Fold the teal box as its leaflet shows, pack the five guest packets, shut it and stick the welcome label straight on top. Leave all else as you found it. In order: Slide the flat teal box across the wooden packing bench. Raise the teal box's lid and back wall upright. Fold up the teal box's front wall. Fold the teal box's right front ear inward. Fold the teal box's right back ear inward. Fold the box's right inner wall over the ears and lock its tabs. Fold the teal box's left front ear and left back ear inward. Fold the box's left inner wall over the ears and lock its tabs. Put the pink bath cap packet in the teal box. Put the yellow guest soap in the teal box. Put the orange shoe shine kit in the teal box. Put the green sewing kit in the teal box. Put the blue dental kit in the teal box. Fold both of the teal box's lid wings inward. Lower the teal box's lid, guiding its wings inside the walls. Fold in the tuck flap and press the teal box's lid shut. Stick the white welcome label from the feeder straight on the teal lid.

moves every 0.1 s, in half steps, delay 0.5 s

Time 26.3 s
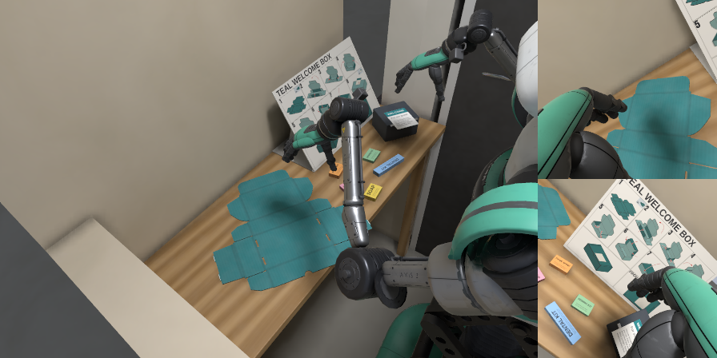C544 R587652481499600501417499556096t515488623i521606624m504606625r487607622l472604602e666662447 L509665436500600500583500444097t515512623i521394624m504394625r487393622l472396602e528660348

Ll500504472
Lr501500496l500500492
Ll501500498
Ri499500500m500491500r500498500 Lr500500499l501500498
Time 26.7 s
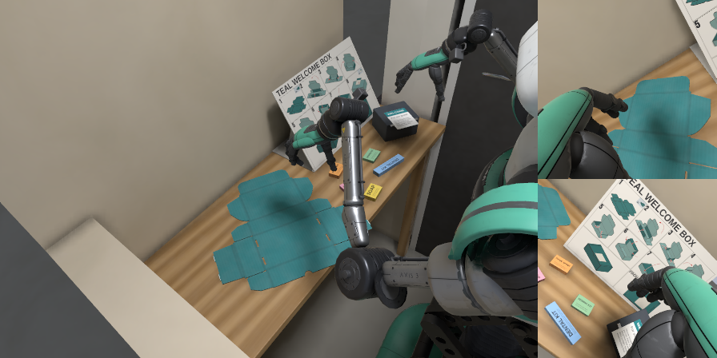C544 R587652481499600501417499556096t515488623i521606624m504606625r487607622l472604602e666662447 L509665436500600500583500444097t515512623i523395624m506394625r488447606l476436607e528660348

Ri497500500m500470494r500475500l501490505
Ri495500500m501447474r501445484l504460505
Ri495500500m502448453r502440459l507438484 Ll500499499
Rm502469457r502461446l506447457
